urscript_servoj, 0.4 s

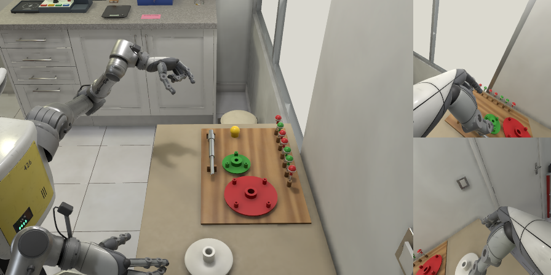R joints 56 65 -20 143 -127 87 -51, 509 -121 258, 43 73 -53, 85 -52 -2, 104, tips 9 -10 133, 25 112 135, 7 113 135, -11 113 131. L joints -16 64 57 142 66 -79 96, 438 520 308, 68 -46 -57, -59 -80 -6, 47, tips 11 -7 134, 16 -92 135, 6 -47 80, -11 -43 71. Torso joints 652. Base. Camera 752 -586 986, -16 76 -62, 98 20 0
servoj([0.9699, 1.1313, -0.3508, 2.4950, -2.2222, 1.5180, -0.8837]) # right
rq_move(0) # right
set_thumb([0.009, -0.010, 0.133]) # right
set_index([0.025, 0.112, 0.135]) # right
set_middle([0.007, 0.113, 0.135]) # right
set_ring([-0.011, 0.113, 0.131]) # right
servoj([-0.2824, 1.1199, 0.9912, 2.4774, 1.1434, -1.3841, 1.6795]) # left
rq_move(139) # left
set_thumb([0.011, -0.007, 0.134]) # left
set_index([0.016, -0.092, 0.135]) # left
set_middle([0.006, -0.047, 0.080]) # left
set_ring([-0.011, -0.043, 0.071]) # left
set_torso([0.652])
set_base([0.000, 0.000, 0.0000])

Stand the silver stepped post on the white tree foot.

servoj([-0.3183, 1.1954, 0.8045, 2.4713, 0.9942, -1.3450, 1.5106]) # left
rq_move(193) # left
set_thumb([0.014, -0.023, 0.134]) # left
set_index([0.016, -0.080, 0.135]) # left
